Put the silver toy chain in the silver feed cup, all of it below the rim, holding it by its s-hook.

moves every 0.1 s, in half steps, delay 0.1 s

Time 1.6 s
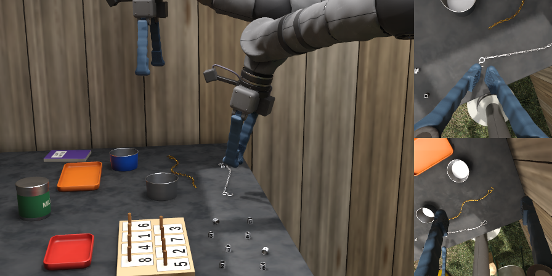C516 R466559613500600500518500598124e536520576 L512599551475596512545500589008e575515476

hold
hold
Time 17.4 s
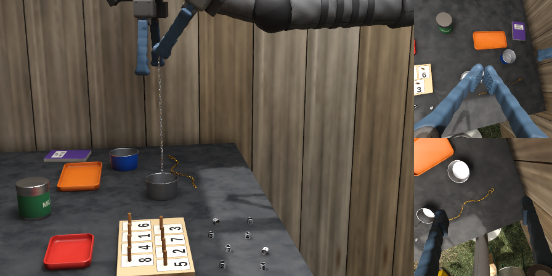C516 R466559613500600500518500598124e536520575 L477540550443580520517487598001e578494482

hold
hold
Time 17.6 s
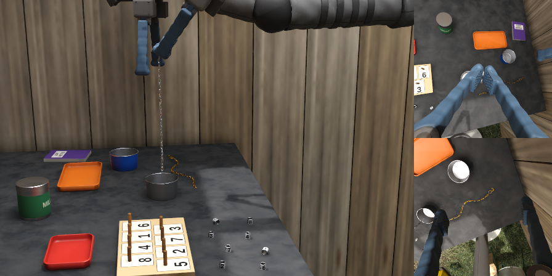C516 R466559613500600500518500598124e536520575 L477540550443580520517487598001e578494482

hold
hold
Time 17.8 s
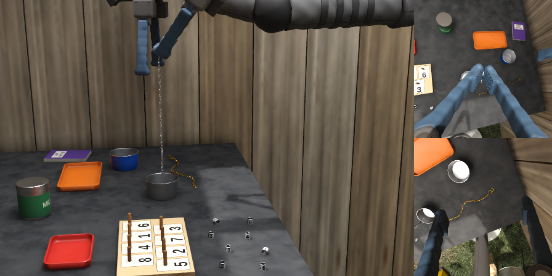C516 R466559613500600500518500598124e536520575 L477540550443580520517487598001e578494482

hold
hold
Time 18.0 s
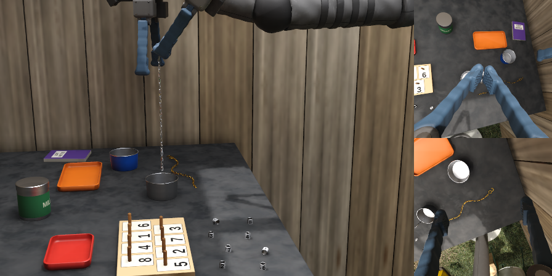C516 R466559613500600500518500598124e536520575 L477540550443580520517487598001e578494482

hold
L500528500
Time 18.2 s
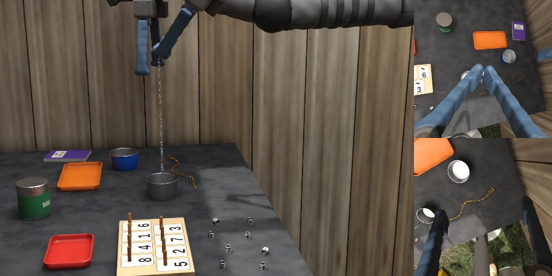C516 R466559613500600500518500598124e536520575 L477540550443580520517487598001e578494482

L500560500
L497594500
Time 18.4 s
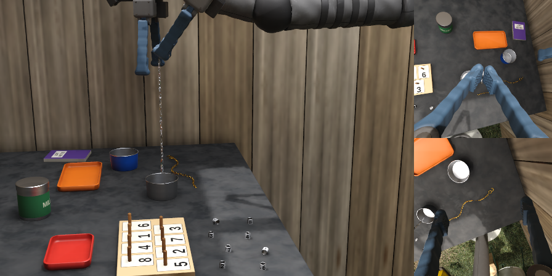C516 R466559613500600500518500598124e536520575 L477544550443580520516487598001e577495482

L496612502499502502500
L495620503497506503500
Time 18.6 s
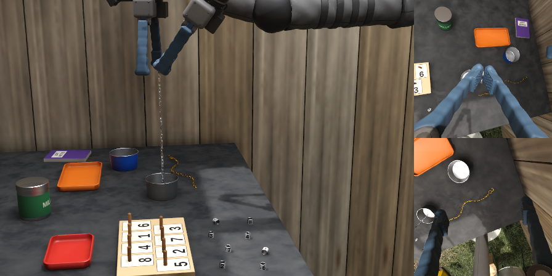C516 R466559613500600500518500598124e536520575 L477553550443580520517487598001e576500481

L492624503495508503500e490576499
L490624502493510505500
